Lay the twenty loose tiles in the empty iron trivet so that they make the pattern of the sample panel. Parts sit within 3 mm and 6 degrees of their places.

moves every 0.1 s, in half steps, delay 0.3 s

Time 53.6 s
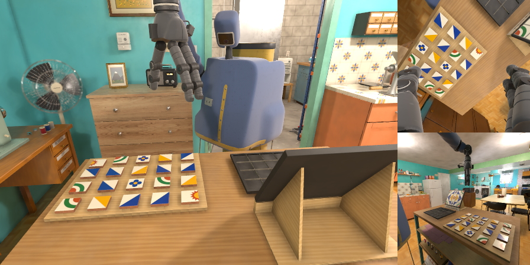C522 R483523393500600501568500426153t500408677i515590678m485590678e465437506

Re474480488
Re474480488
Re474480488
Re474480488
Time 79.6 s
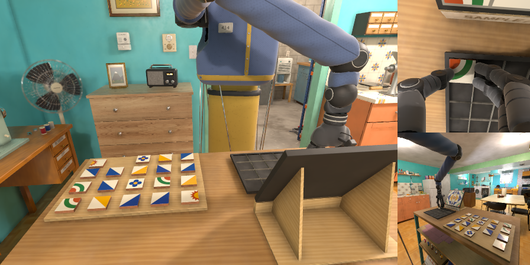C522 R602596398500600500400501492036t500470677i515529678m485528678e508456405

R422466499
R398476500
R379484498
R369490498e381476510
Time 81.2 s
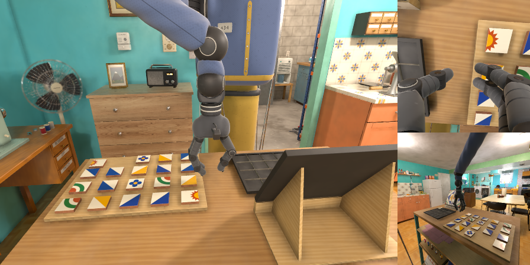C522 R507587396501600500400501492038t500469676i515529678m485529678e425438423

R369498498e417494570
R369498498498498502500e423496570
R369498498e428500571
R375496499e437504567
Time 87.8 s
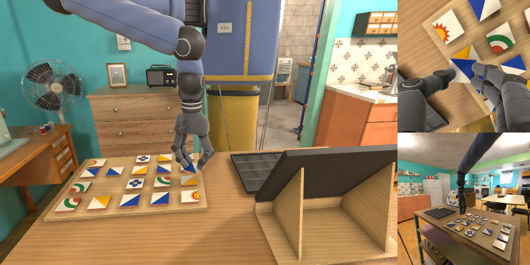C522 R500586402500600500416500554029t500474677i515524678m485524678e406458434

R624498516500532498500e598526452
R624498514500532500500e605524454
R624498516500532500500e609524457
R622498516500530498500e607520466
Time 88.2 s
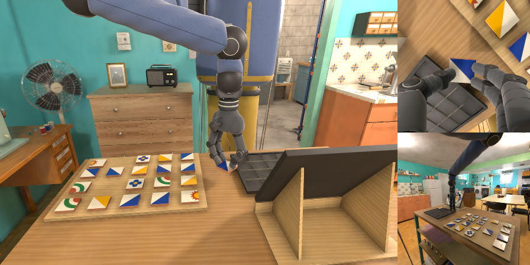C522 R524586405500600500429500571029t500474677i515524678m485524678e428462419

R622498514500530498500e612500467
R621494512500530498500e623476471
R618500517500530500500e620492478
R616496513498528500500e619478484
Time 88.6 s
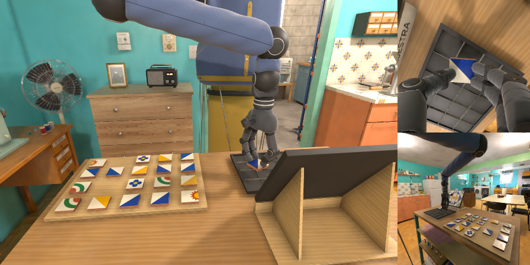C522 R554586408500600500451500587029t500474677i515524679m485524678e453466410

R610506517500526498500e612488490
R597506511500524498500e591504496
R580514509500520498500
R559518507500516498500
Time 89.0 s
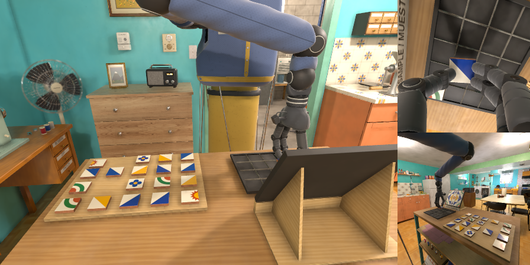C522 R581586411500600500472500596029t500474677i515524678m485524678e481462405

R543516507500510498500
R526514505500506498500
R513510503498504500500
R505504503
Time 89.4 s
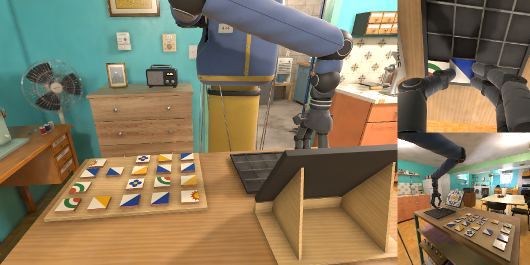C522 R599589413500600500488500599029t500474677i515524678m485524678e498464404

hold
R500498502
hold
hold
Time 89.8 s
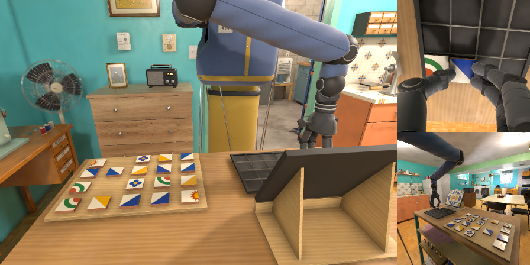C522 R602592413500600500492500600029t500474677i515524678m485524678e503467405

hold
hold
R498498502
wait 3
R500504502
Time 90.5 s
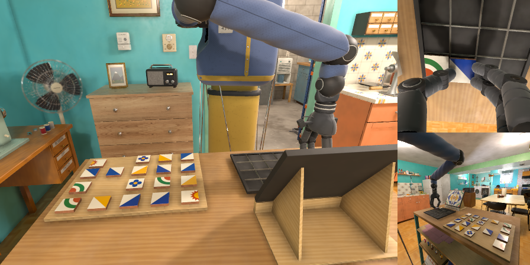C522 R602592413500600499491501600029t500474677i515524678m485524678e502467405

R500508502
R502510502
R502508502
R500508502
R500506502
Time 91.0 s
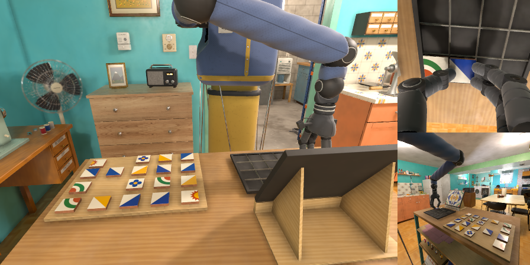C522 R602594413500600499491501600029t500474677i515524678m485524678e502468405

R500506502
R500504502
hold
hold
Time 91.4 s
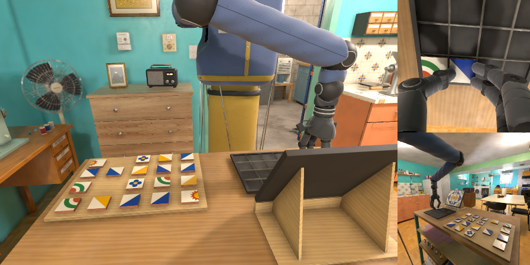C522 R602596413500600499491501600029t500474677i515524678m485524678e503469405

Rt500514495i500488496m500489497
Rt500507497i500495498m500495498
Rt500499499i500502499m500502499
Rt500496500i500504500m500504500
Ri500505500m500505500
Ri500503500
R502496502m500501500
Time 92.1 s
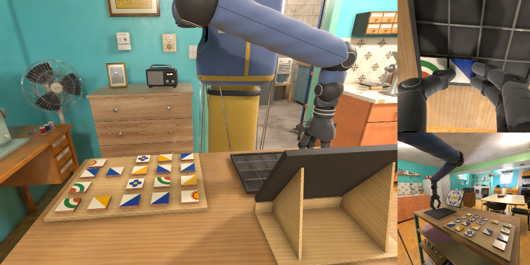C522 R602596413500600500491500600029t500473677i515524678m485524678e503470405

R502488502
R492478502t500499500i500501500m500501500
R476466503
R453464502
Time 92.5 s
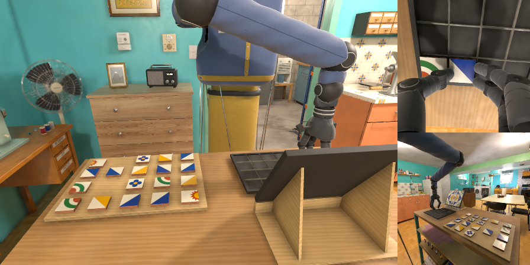C522 R602596413500600499491501600036t500470677i515528678m485529678e503470405

R429468503
R406476502e408474500
R388484502
R378492504
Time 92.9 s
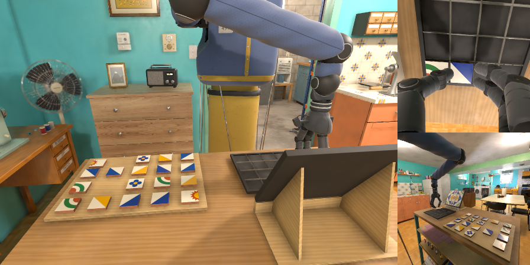C522 R599591413500600499492501600038t500469677i515529678m485529678e497466404

R376496505
R378498502e378490521
R378498502e379484529
R380498502e381488536
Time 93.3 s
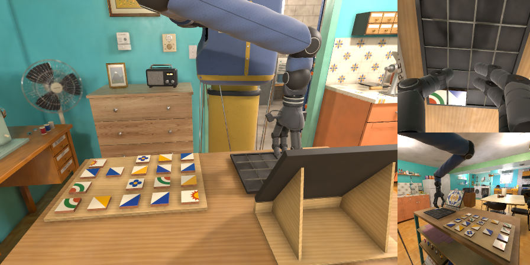C522 R577587413500600499491501600038t500469677i515529678m485530678e473461405

R378498504e380490541
R378500504e378494550
R379496500e385484554
R378502504
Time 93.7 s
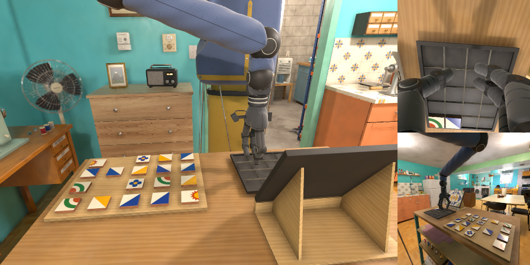C522 R545586414501600499491501600038t500469677i515529678m485530678e446458412

R378494502
R378500504
R378498502e395492581
R378498504e404486583
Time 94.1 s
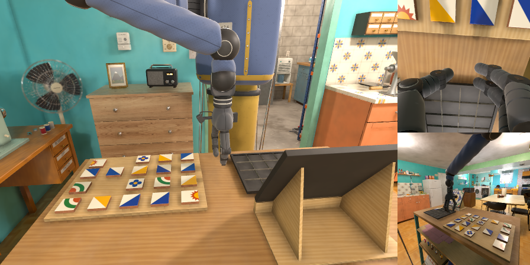C522 R517586414501600499491501600038t500469677i515529678m485530678e420455424

R380496504
R380496502
R378498502
R378498502e427492594
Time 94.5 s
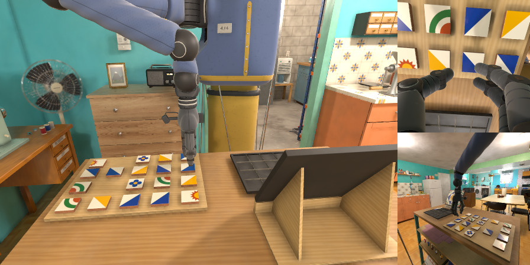C522 R493587415501600499491501600038t500469677i515529678m485530678e396453442

R378498502e433492595
R382498504e442498591
R388500504e453502582
R402502501e462506570
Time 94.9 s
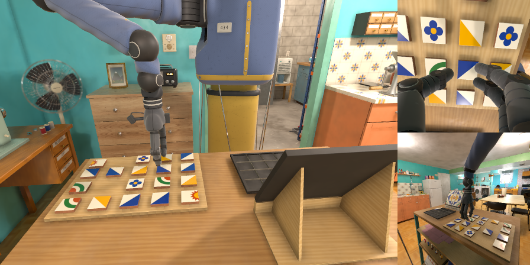C522 R462587415501600500491500600038t500469677i515529678m485530678e378452463

R419506504e470508558
R437508502e482508539
R455510502
R471508500
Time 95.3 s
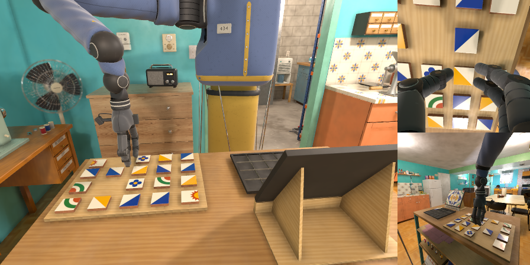C522 R437587415501600500491500600038t500469677i515529678m485530678e366451481

R486504501
R495502503
hold
R502498502
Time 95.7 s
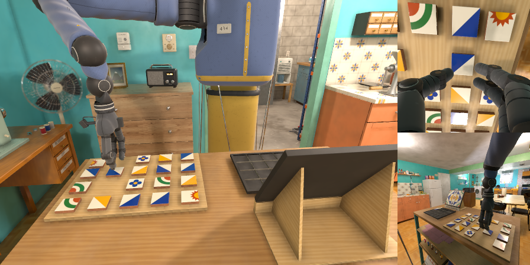C522 R426590415501600500491500600038t500469677i515529678m485530678e363453488

hold
hold
hold
hold
R504496501
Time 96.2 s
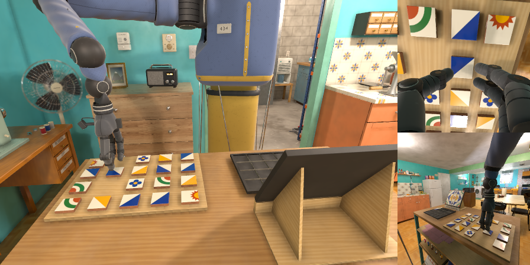C522 R425591415500600500492500600038t500469677i515529678m485530678e363453489

hold
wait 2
R502506502
R502516502
R502520502
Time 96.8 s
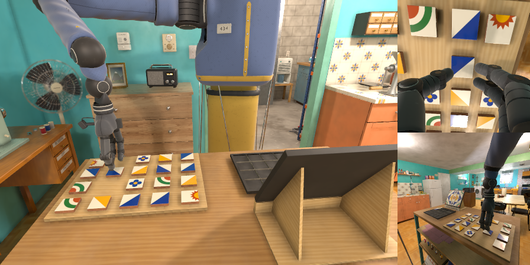C522 R425591415500600500492500600038t500469677i515529678m485530678e363453488

R502518502
R502514502
R502508502e500518500
R503502503e500516500
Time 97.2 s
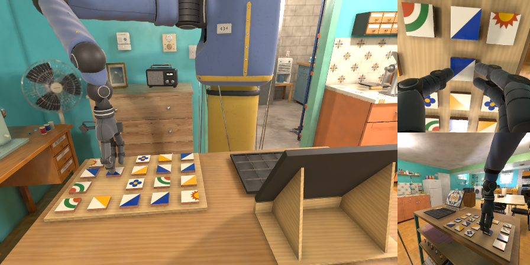C522 R425595415500600500492500600038t500469677i515529678m485530678e363455487

Re500508502
R502498502
Rt500504500i500496500m500496500
Rt500511500i500489500m500489500
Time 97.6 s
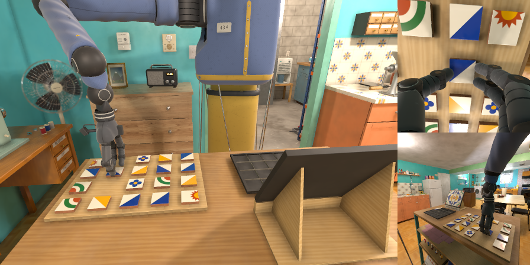C522 R425596415500600500492500600038t500469677i515529678m485530678e363457487

Rt500504499i500498500m500497500
Rt500509497i500493498m500493498
Rt500514495i500490497m500490497
Rt500515495i500489497m500489497
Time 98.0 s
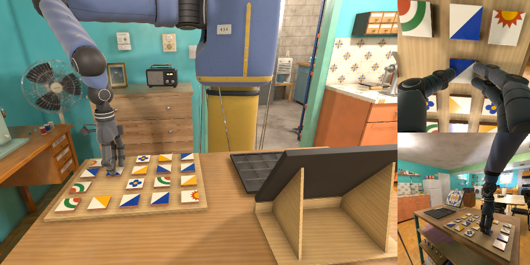C522 R425596415500600499492501600029t500474677i515525678m485525678e363457487

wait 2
R502492502
R506484501
R521468502
R540458505
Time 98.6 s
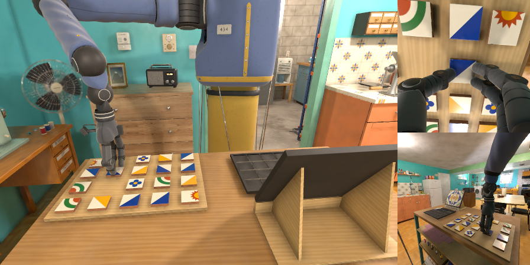C522 R425597415500600500491500600029t500474676i515525678m485525678e363457487

R567458508
R592466506e526486449
R614478508e537490428
R631486508e552498411
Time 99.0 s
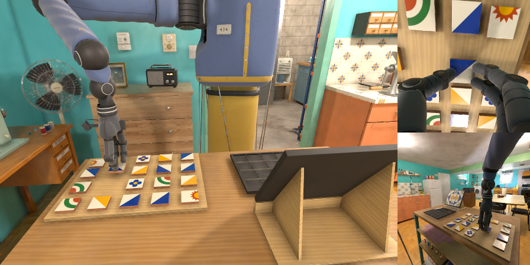C522 R429591416500600499492501600029t500474676i515525678m485525678e364455487

R635492509e561506405
R636496511e565508406
R636496513e575506404
R636498513e581510404
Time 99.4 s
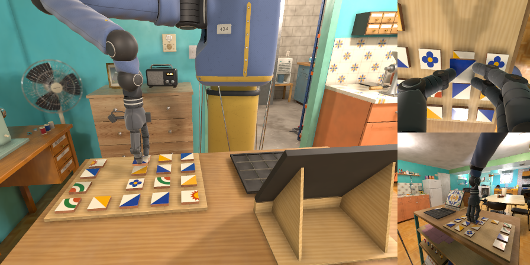C522 R449586417500600499492501600029t500474676i515525678m485525678e372453471

R636498511e590516406
R637496509e599516409
R638496511e604516414
R636498511e607514421
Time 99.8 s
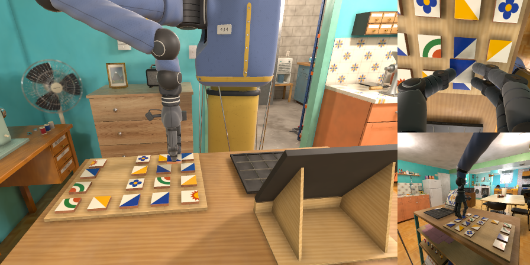C522 R479586419500600499492501600029t500474676i515525678m485525678e390454448

R636498511e615512425
R636496511e620516432
R635496509e622518440
R634500513e624522448
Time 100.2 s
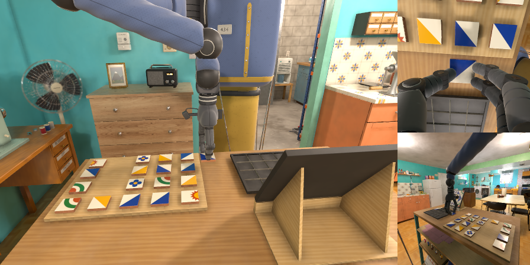C522 R512586421500600499492500600029t500474676i515525678m485525678e415456427

R636496511e623516454
R636498511e625516462
R636498511e627514470
R634498511e622512479
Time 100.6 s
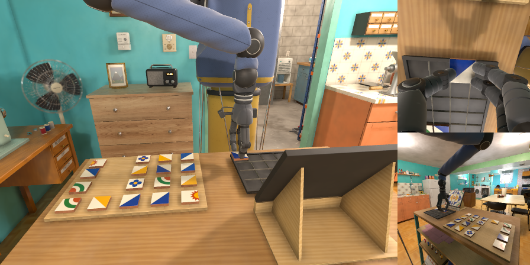C522 R542586423500600500492500600029t500474676i515525678m485525678e444459412

R627500511
R619506511e611516492
R602510508e603484496
R583514506e590476501
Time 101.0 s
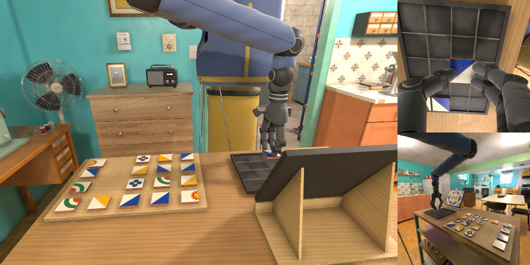C522 R568586425499600500492500600029t500474676i515525678m485525678e474462405

R562516505e562498501
R542516505e537512502
R523512503e518516500
R511508502e506512499
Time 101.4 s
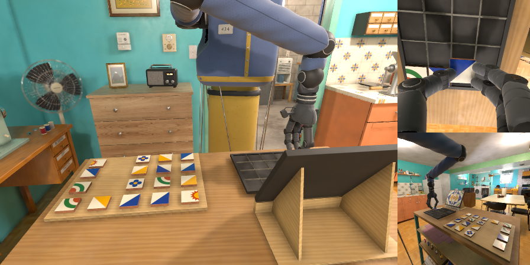C522 R595589427499600500492500600029t500474676i515525678m485525678e499460404

R504504501
hold
hold
hold
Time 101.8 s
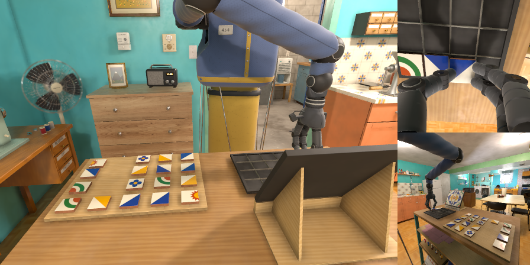C522 R601592427500600500491500600029t500474676i515525678m485525678e506463405

hold
hold
R498498502
hold
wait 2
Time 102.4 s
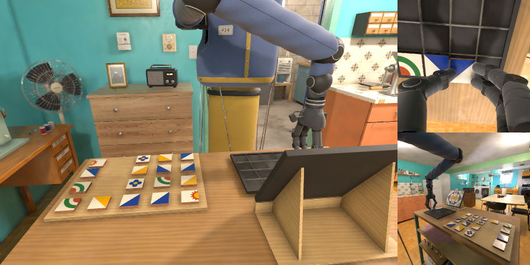C522 R601592427500600499491501600029t500474676i515525678m485525678e506463405

R500504500
R498508500
R498510502500502500500
R500508502
R502508502500500500500
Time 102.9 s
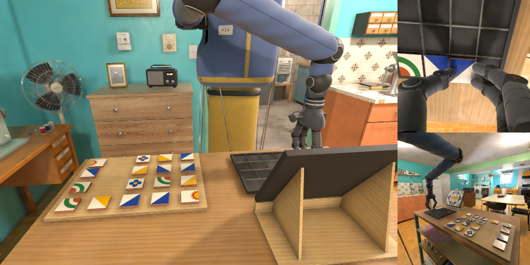C522 R601593427500600499491501600029t500474676i515525678m485525678e505463405

R502508502
R501506504
R501504504
hold
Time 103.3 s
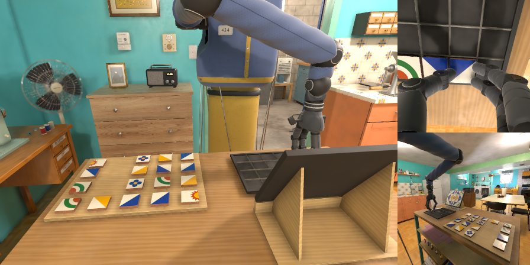C522 R601595427500600500492500600029t500474676i515525678m485525678e505465405

hold
R500498502
hold
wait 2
Rt500514495m500490496
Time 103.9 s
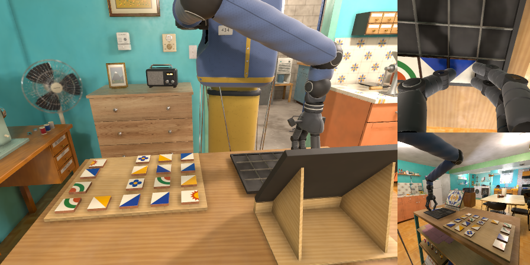C522 R601596427500600500492500600029t500474676i515525678m485525678e505466405

Rt500508497i500494498m500494498
Rt500500499i500500499m500500499
Rt500496500i500503500m500503500
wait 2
R500496502
R502492502
R496482501t500498500i500502500m500502500
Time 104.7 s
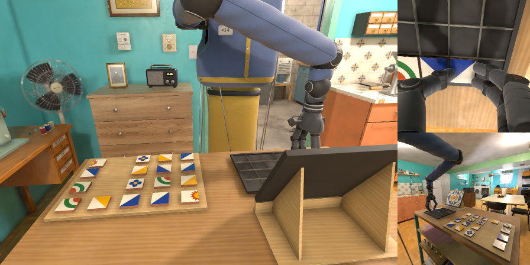C522 R601596427500600500492500600033t500471676i515527678m485527678e505466405

R481470498
R459464493t500499500
R436466488
R414474482
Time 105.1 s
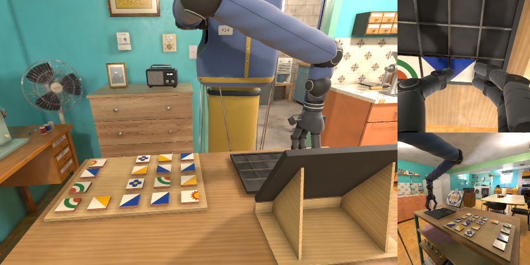C522 R601595427500600500492500600035t500470676i515528678m485528678e505464405

R395482478e394474503
R384490476
R382494475
R380498475
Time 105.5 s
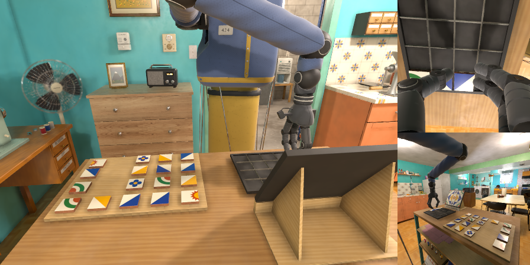C522 R587588424500600499492501600038t500469676i515529678m485529678e490459404

R382498475
R384500476e388484531
R384498476
R384496474
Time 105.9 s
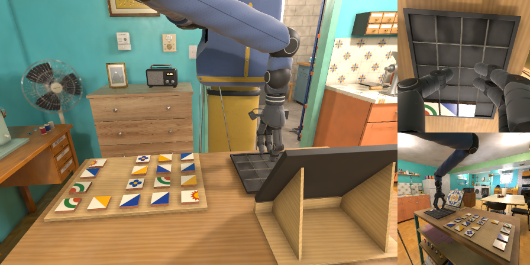C522 R564587419501600499492501600038t500469676i515529678m485529678e463455407

R382498475
R382498475e395484552
R384498474
R384498474
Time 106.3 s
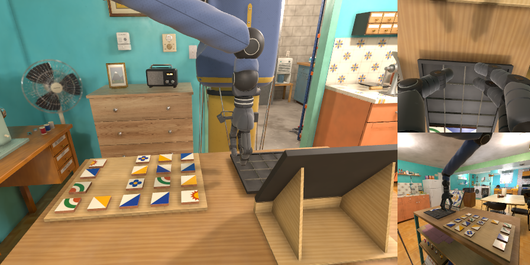C522 R534587412501600500492501600038t500469676i515529678m485529678e438452415

R382498477
R384498476e414490564
R392500477e427490559
R403502478e436498555
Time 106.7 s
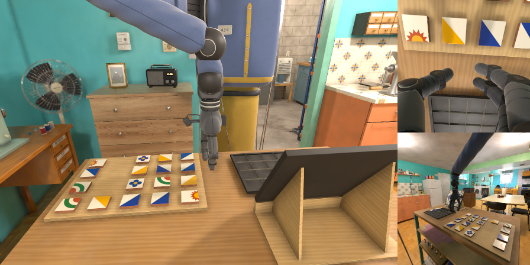C522 R507587406501600500492500600038t500469676i515529678m485529678e415449428

R418506483e449504546
R433508486e463506535
R453508490
R470508494
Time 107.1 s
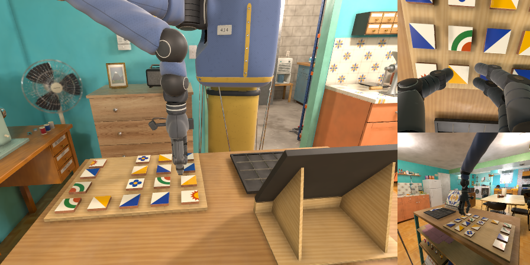C522 R483587401501600500492500600038t500469676i515529678m485529678e398447441

R485506497
R496504499
hold
hold
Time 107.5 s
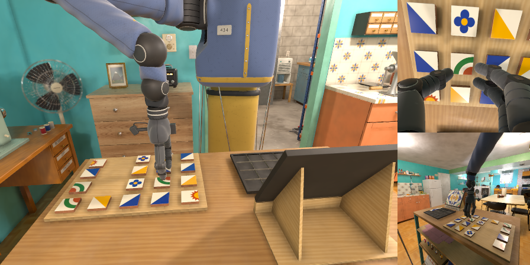C522 R471590399501600500492500600038t500469676i515529678m485529678e391448447

hold
R501498504500498500500
hold
R502506502
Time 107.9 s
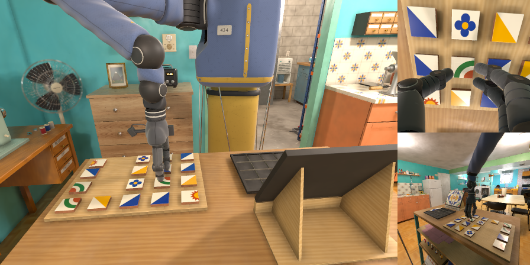C522 R470591398500600500492500600038t500469676i515529678m485529678e391449447

R502514500
R502520502
R502520502
R502514502
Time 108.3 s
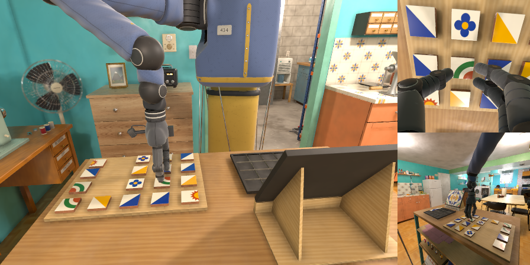C522 R470592398501600500491500600038t500469676i515529678m485529678e391449447

R500508502
R500504502
hold
hold
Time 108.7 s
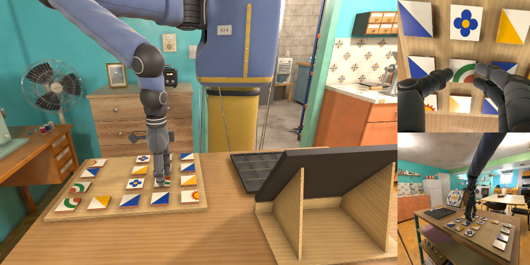C522 R470596398500600500491500600038t500469676i515529678m485529678e392452446

Rt500506500i500493500m500493500
Rt500502500i500499500m500499500
Rt500505499i500496499m500496499
Rt500506499i500495499m500495499
Rt500506499i500494499
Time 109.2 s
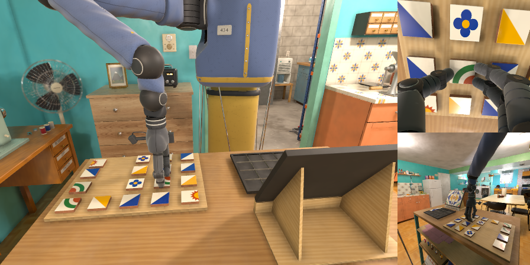C522 R470597398500600500491500600034t500471676i515527678m485527678e391453447

Rt500506498m500495499
Rt500506498i500495499
Rt500507497i500494498m500495498
Rt500508497m500494498
R502498502t500509497i500493498m500493498
R502490502
R509480504t500511497i500492498m500492498
R523464509e505480497
